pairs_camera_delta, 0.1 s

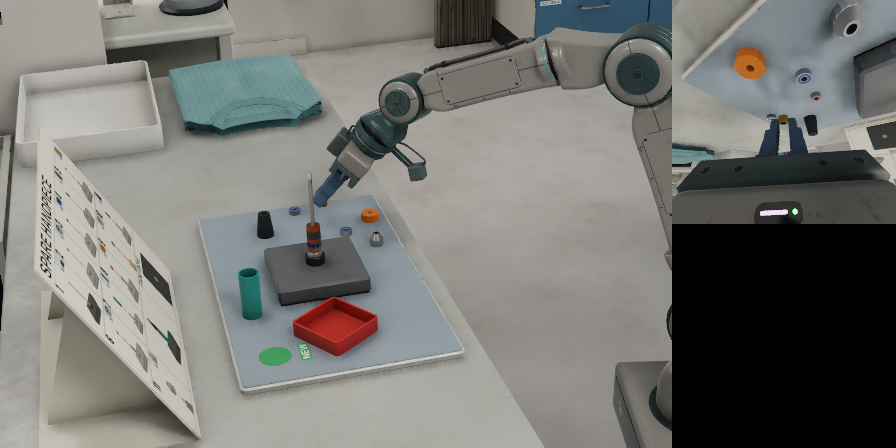R -22 -46 1787, -58 63 51, -26 45 -85, 13. Base. Camera 852, -5 -88 -47

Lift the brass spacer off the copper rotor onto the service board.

position x=+1 y=+19 z=+12 rotation rx=+0.0 ry=+0.0 rz=+0.0 grip=-13 | base forward=+0 left=+0 turn_left=+0.0
